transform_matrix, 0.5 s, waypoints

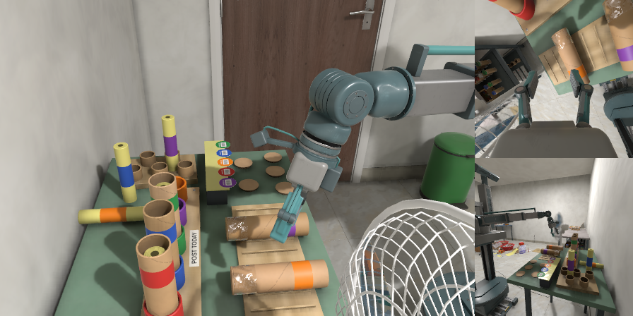R 799 245 176, 33 13 -93, -43 -86 -28, 59. Base. Camera 923 722 599, -8 -85 -51, -100 9 0
matrix: 0.839 -0.431 0.332 0.799 -0.494 -0.859 0.134 0.245 0.227 -0.276 -0.934 0.176; gripper: 0.059
base: 0.000 0.000 0.000

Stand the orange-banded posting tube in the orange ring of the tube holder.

matrix: 0.749 -0.054 0.661 0.713 -0.074 -0.997 0.002 0.228 0.659 -0.051 -0.751 0.108
